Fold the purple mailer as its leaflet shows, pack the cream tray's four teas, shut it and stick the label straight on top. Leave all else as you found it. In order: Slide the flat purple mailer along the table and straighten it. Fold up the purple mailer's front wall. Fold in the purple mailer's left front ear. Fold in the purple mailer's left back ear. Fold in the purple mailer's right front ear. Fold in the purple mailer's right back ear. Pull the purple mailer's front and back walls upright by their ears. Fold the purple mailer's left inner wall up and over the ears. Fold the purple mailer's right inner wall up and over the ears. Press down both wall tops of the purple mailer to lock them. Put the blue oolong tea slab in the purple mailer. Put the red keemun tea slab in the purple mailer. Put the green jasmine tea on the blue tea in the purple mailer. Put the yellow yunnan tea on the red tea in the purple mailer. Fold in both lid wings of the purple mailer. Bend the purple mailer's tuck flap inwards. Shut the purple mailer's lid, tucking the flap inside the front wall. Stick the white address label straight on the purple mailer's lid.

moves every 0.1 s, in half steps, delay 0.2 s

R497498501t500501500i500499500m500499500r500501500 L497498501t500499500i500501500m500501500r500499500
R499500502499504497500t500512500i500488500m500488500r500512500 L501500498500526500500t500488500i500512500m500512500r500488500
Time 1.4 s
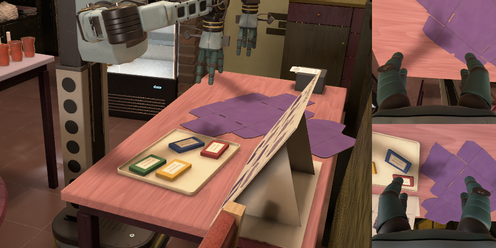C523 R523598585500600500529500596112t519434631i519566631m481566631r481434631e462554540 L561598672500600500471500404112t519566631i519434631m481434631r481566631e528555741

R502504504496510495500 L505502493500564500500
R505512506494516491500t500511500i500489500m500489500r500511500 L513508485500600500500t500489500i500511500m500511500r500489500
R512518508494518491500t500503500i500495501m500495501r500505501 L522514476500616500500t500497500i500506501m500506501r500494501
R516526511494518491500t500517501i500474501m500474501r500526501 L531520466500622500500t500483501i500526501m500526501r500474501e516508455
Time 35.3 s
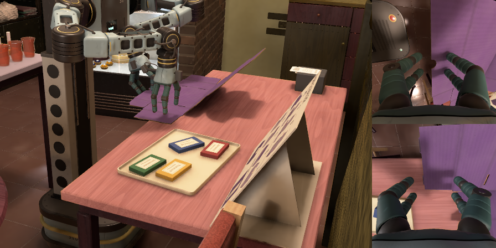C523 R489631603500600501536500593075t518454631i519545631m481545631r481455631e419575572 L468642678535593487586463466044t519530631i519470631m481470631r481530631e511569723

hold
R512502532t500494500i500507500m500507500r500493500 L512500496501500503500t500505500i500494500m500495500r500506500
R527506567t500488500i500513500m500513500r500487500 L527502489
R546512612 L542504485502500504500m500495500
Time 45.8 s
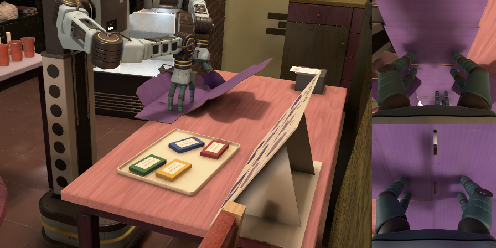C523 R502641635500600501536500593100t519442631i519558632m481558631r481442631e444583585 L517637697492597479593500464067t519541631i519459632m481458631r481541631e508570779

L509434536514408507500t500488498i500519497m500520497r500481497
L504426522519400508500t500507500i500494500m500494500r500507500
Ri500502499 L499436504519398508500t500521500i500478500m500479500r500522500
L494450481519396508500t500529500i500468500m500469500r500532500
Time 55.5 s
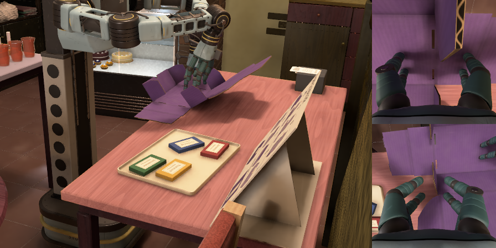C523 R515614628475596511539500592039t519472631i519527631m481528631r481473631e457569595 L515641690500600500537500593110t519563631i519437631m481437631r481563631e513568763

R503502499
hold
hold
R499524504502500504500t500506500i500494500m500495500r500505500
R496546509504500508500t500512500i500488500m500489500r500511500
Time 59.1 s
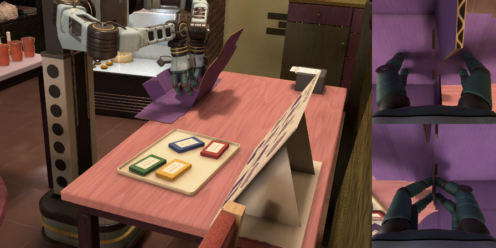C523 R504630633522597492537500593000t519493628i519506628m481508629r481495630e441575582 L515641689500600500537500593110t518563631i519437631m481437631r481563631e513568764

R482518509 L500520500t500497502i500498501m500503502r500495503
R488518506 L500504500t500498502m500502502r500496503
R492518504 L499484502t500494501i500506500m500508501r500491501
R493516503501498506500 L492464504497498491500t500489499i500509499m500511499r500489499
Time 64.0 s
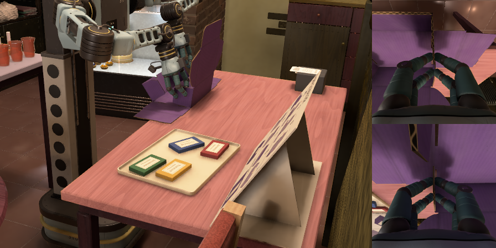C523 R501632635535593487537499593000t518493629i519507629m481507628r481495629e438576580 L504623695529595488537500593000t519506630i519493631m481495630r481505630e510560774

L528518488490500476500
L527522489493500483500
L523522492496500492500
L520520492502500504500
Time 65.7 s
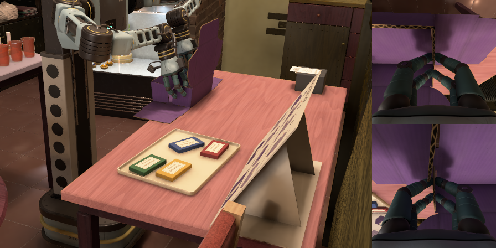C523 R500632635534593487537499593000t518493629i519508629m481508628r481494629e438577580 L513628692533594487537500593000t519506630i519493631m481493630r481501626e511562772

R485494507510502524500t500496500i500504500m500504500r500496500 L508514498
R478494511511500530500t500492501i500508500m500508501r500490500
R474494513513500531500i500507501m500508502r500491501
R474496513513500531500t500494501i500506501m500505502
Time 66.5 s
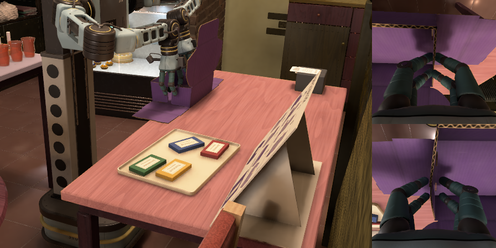C523 R493631639508600497538500592019t518482630i519517630m481518630r481483630e440576581 L513628692533594487537500593000t519506630i519493631m481492631r481501626e511562772

Rt500504500i500496500m500496500r500504500
R503502499t500507498i500489497m500489497r500510497
Rt500504500i500496500m500496500r500503500
Rt500509497i500486495m500486495r500513495
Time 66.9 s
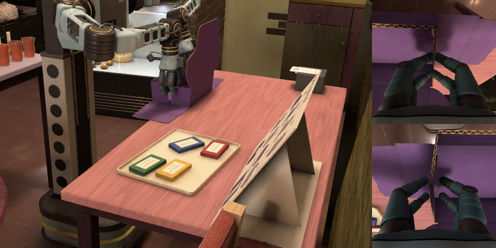C523 R492630639505600499538499592017t518483631i519517631m481517631r481483631e440576581 L513628692533594487537500593000t519506630i519493631m481493630r481501626e511562772

Rt500515493i500478489m500478489r500522489
Rt500524486i500466477m500467477r500534478
Rt500523486i500468475m500467475r500534475
hold
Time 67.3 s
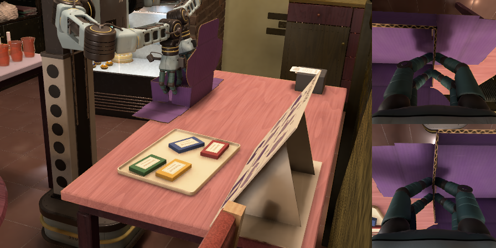C523 R492631639505600499538499592000t518492628i519506628m481506628r481493628e440576581 L513628692533594487537500593000t519506630i519493631m481493631r481501626e511562772

R503502499498500499500m500467474
R500510500496500492500
R500516500493500483500
R499518502492500480500
R499520502494500484500 Lr500487494
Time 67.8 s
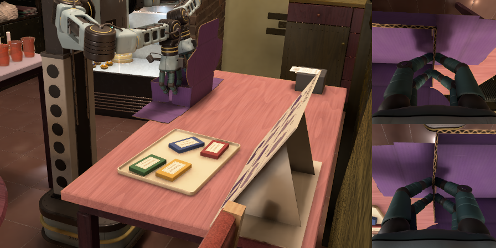C523 R492631639508600497538500592000t518492628i519505627m481506628r481494628e440576581 L513628692532594487537500593000t519506630i519493631m481492631r481501626e511562772

hold
R500518500498500496500
hold
hold
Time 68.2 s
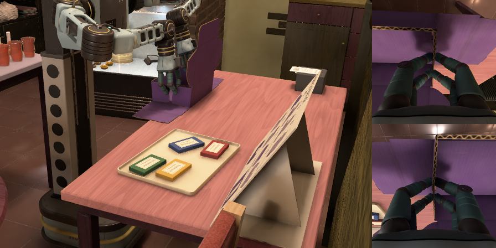C523 R492631639516599494539499592000t518493627i519505627m481506628r481494628e439577580 L513628692533593487537500593000t518506631i519493631m481492631r481500626e511562772

L507510500t500489495i500517491m500517492r500490496
L507506500t500496499i500506498m500506498r500497499
R498518499 L506496499t500501500i500499500m500499500r500501500
L507484497500500507500
L514458497492504521500t500502499i500498499m500497500r500502500
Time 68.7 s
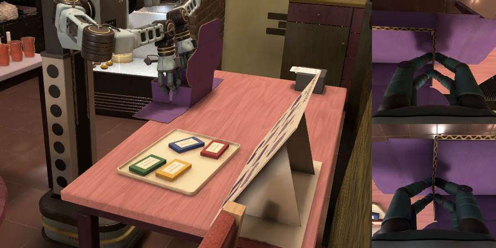C523 R492631639516599494539499592000t518493627i519505627m481506628r481494628e439577580 L513628692533593487537500593000t518507631i519492631m481492631r481501626e511562772

L517434504482508536500t500500499i500501499m500499500r500500499
L516442526474508538500t500508499i500493499m500493500r500508501
R497516501497500501500 L513466555470504533500t500520500i500481500m500481500r500523504
R499516502489502505500 L512492606470498523500t500531501i500470500m500470500r500537505
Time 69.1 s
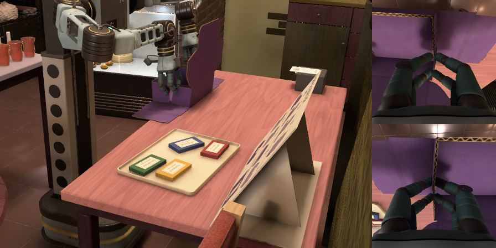C523 R493632639517598494539499592000t518493627i519505627m481506628r481494628e439577580 L515621692520596481539510592002t518508630i519490631m481489631r481502626e509561777

R498516503480504508500 L512506652471496517500t500537501i500463500m500462500r500544504
R499516504473506511500 L511514691472496512500t500538500i500460500m500460500r500546502
R498516506469508513500 L513518706472494512500t500529499i500468499m500469499e286528619
R498516503469508513500e555494543 L514522694473494511500i500480499e309526575
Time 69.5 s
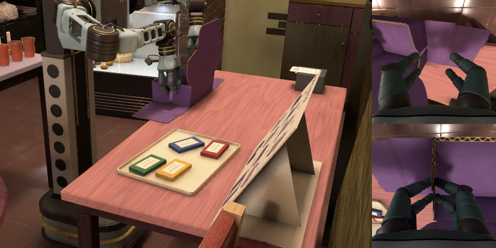C523 R493632639514598487540506592000t518493628i519505627m481506627r481494628e441576582 L517619711507593463536532588068t518543632i519460632m481459632r481539632e492564799

R496516502469508513500e556484549 L516534667472494512500r500508498
R496516502469506513500e553472549 L518566622472496512500
R498514503468506514500t501523486m500469476r500533474e554468555 L520604584474496513500m500499500
R498514503470508516500e552464558 L516628547480496511500
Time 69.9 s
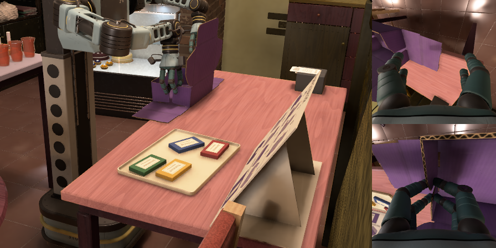C523 R493632640506595470543525587000t518492628i519504626m481505627r481493628e451575589 L520623743503585447530550581112t518566631i519434631m481434631r481565632e459569816

R499514502471508514500e546466556 L508630523485496507500e523504499
R497514498480506508500e530478541 L500606507e540508491
R495512497 L497576501
L497542498
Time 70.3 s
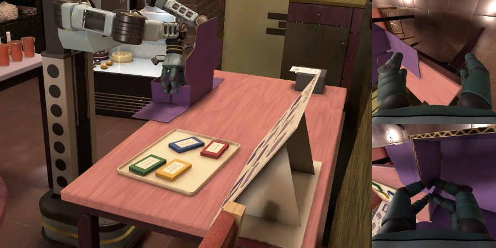C523 R493632641497589454543543579000t518491629i519503625m481504626r481492629e459568598 L522644751499577436525562574112t518566631i519434631m481434631r481566631e458570816

hold
hold
hold
hold
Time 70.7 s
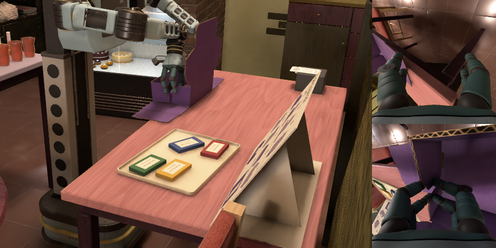C523 R493632640496587452544545578000t518491629i519503625m481504626r481491629e461567600 L522651751499577436525562574112t518566631i519434631m481434631r481566631e463571815

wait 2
L498498496
hold
L498498496
hold
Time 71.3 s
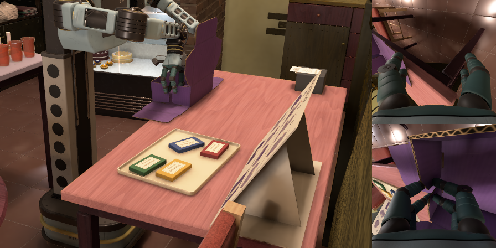C523 R493632640496587452544545578000t518491629i519503625m481504626r481491629e461567600 L522651751499577436525562575112t518566631i519434631m481434631r481566631e463571815

hold
L498514499
L498532499
L498550499
L499556497e545496488
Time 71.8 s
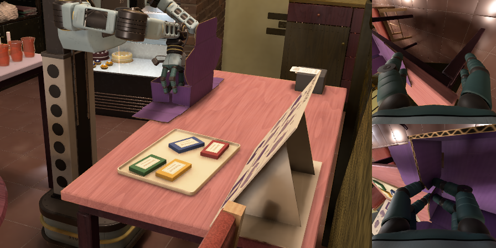C523 R493632640496587452544545578000t518491629i519503625m481504626r481491629e461567600 L522652750499577436525562575112t518566631i519434631m481434631r481566631e463571815

L491548484e541494487
L484532470
L484496470
L489460478
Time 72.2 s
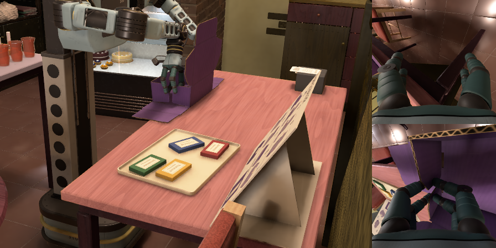C523 R493632640496587452543545578000t518491629i519503625m481504626r481491629e461566600 L522661749499577436525562574112t518566631i519434631m481434631r481566631e469570813

L491426484
L491406482
L487398474
L483400464
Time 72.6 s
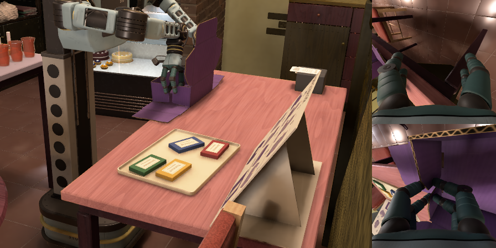C523 R493632640496587452544545578000t518491629i519503625m481504626r481491629e461566600 L520654745499577437525562575112t518566631i519434631m481434631r481566631e467569813

L479406454502504504500
L476414444502506508500
L475426431502510511500
L479436422504514512500m500498499
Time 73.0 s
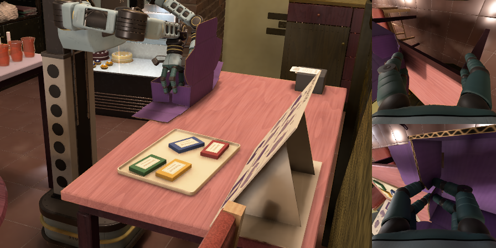C523 R493632640496587452544545578000t518491629i519503625m481504626r481491629e461566600 L517637739498578437525561575112t518566631i519434631m481435632r481566631e460567815

L487448410505518513500
L496456404504518515500m500497499
L503466400503518514500
Ri500471479m500471478r500536472 L507472398502516511500m500497499
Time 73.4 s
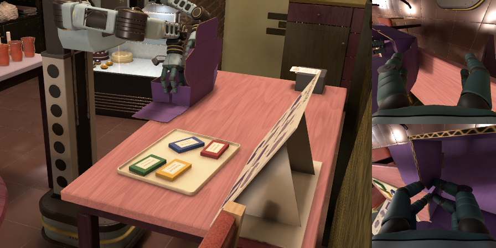C523 R493632640496587452544545578000t518491629i519503625m481504626r481491629e461566600 L514627726487579440527561575112t518566631i519434631m481435632r481566631e467567814

L505480401501514506500m500498499
L502486406501510503500t500494500i500506500m500505499r500494500
L497490420497506501500t500487500i500511499m500512500r500488500
L492494434496502502500t500488500i500510499m500512500r500488500
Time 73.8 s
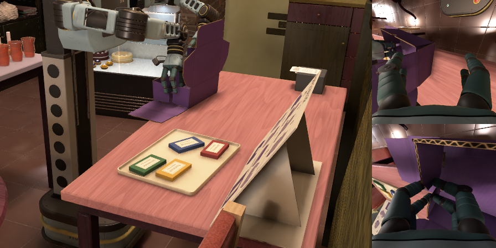C523 R493632640496588452544545578000t519490629i519503625m481504626r481491629e461566600 L515622709476579443530561573112t518566631i519435632m481434631r481566631e485567805

L490498444494500501500t500488500i500508499m500512500r500489500
L488498450493500503500t500488500i500509499m500511500r500489500e527498475
L488498455493500503500t500488500i500510499m500511500r500489500e523496477
L489500460t500488500i500510499m500511500r500489500
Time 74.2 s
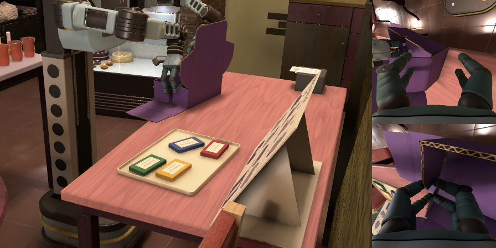C523 R493632640496588452545545578000t519490629i519503626m481504626r481491629e461566600 L514621698474577442531563571083t518551631i519452632m481449631r481553631e494568798

L490504466t500495500m500510500r500489500
L491508472504500498500t500495500m500505500r500496500
L491516474515500493500t500497500m500504500r500496500
L492524477525500488500t500498500i500497501m500502500
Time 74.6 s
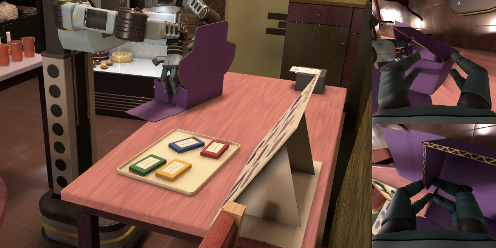C523 R493632640496588452545545577000t519490629i519503626m481504626r481491629e461567600 L512621692473575440531566569055t518539631i519469630m481461631r481540631e497567794

L492532480532498486500t500495499i500502500m500508499r500491499
L494534484534498482500t500499500i500492501m500501500r500497500
L496538488530498484500i500488501
Rt499525484 L498542489526498487500i500486501m500498500r500498500
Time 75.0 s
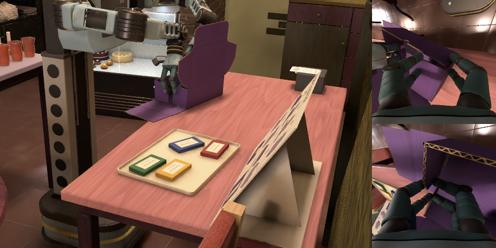C523 R493632640496588452545545577000t519490629i519503626m481504626r481491629e461567600 L511625689478584451535554577046t518535631i519473630m481465631r481537631e502566788

L498552489524498490500i500486503m500499501
L499558487524496490500i500485505m500499501
hold
L497516501i500498502r500498500
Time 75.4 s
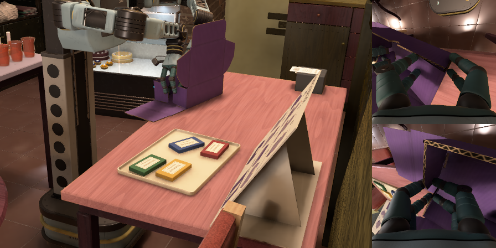C523 R492632640497587452545544577000t519490629i519503626m481504626r481491629e461567600 L511630688483591463538541583059t518536631i519461630m481464631r481537631e506564782

L496506502t500497500i500505500m500505500r500495500
Lt500494499i500512499m500510499r500490500
hold
Li500508499
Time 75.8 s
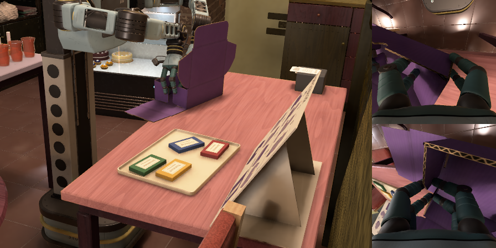C523 R493632640496588452545544578000t519490629i519503626m481504626r481491629e461567600 L511634687486594468538535586061t518535631i519459632m481463631r481538631e508565778

Lt500498500m500507499r500493499
Lt500499500i500501499m500506499
L497502501502502504500t500501501i500498500m500503500r500496500
L500500500506506512500i500497500m500502500r500497500
L503498499511510520500t500502500m500501500r500498500e512498472
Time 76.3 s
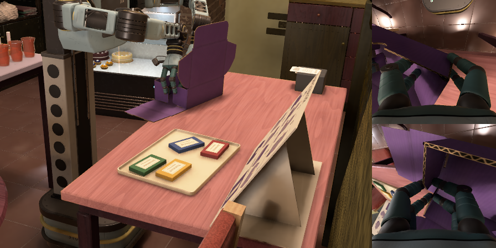C523 R493632640496588452545544578000t519490629i519503626m481504626r481491629e461567600 L511634687486594468538535586050t519532631i519466631m481465631r481537631e508565778

L506498499513512524500i500497500m500501500r500498500
L507498500511516522500m500501500r500499500
L507498500509520518500t500501500i500498500m500501500
L507498500508522513500
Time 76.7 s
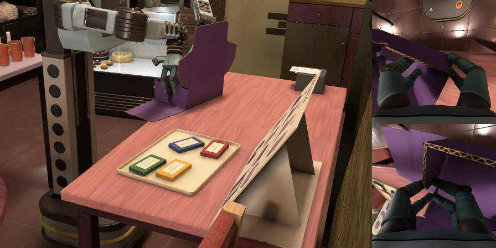C523 R493632640496588452545544578000t519490629i519503626m481504626r481491629e461566600 L512633687477594474539534586055t519534631i519463631m481464631r481537631e510564775

L507500500506524509500m500501500
L511500498503522502500i500499500
L515500496499520497500
L516500491496514492500t499496500i500504500m500506500r500496500
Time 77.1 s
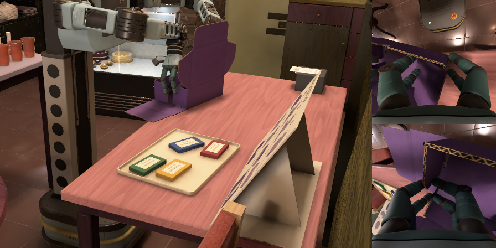C523 R493632640496588452545544578000t519490629i519503626m481504626r481491629e461566600 L512633687465592482545534582058t519535631i519461631m481463631r481537631e512566769

L516502487492510490500t500494499i500508499m500510499r500492499
L517502485491506489500t500501500i500503500m500502500r500500501
L519504484490502486500t500503500
L514502487492500490500
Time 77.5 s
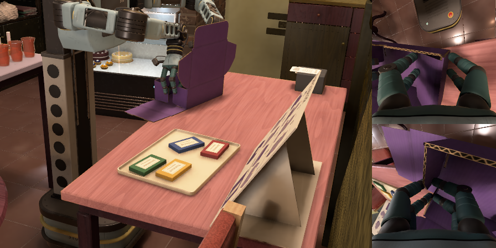C523 R493632640496588452545544578000t519490629i519503626m481504626r481491629e461566600 L515633686466592483554534577054t519534631i519463631m481464631r481534631e513566767

L506502492
hold
Lm500502500
R498500499500500500500 Lr500500499
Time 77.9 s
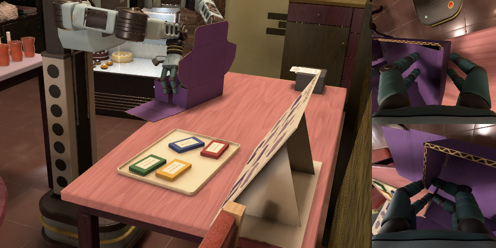C523 R493632640496588452545544578000t519490629i519503626m481504626r481491629e461566600 L518633684471593479557534574056t519536631i519465631m481463631r481536632e512566767

Lm500503500
hold
Ri500471477m500469476r500536472 L499498502
Lm500503500
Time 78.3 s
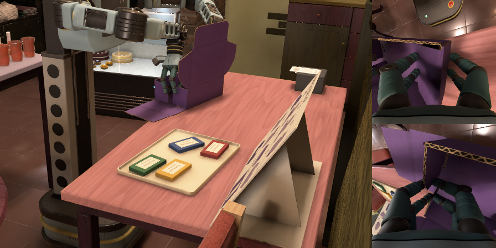C523 R493632640496588453546543578000t519490629i519503626m481505627r481491629e460566600 L518633684471593479557534574056t519536631i519464631m481463631r481536631e512566767

R497502501
R496506499496496502500e508494510 L500502500m500504500
R497508498495496504500e508490513 L500502500499500497500
R497512498493494503500e510484517
R495514497e508490513 L504502498498500496500m500505500
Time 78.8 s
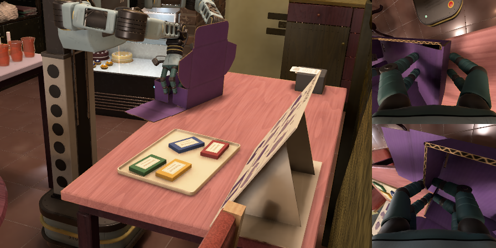C523 R493632640496588452545544578000t519490629i519503626m481504626r481491629e460566600 L518633684471593479557534574056t519536631i519464631m481463631r481536631e512566767

R495512497495496504500 L511504491495498494500
L516504487494498491500
L514504487492496490500
R497512498 L510502490494498491500
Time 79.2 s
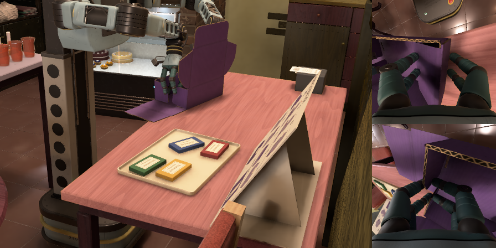C523 R492632640497587451544546577000t519489629i519503626m481504626r481490630e461563601 L519634683474594477558534574056t519536631i519464631m481464631r481536631e512566768

L505500496495498494500m500504500
hold
hold
hold
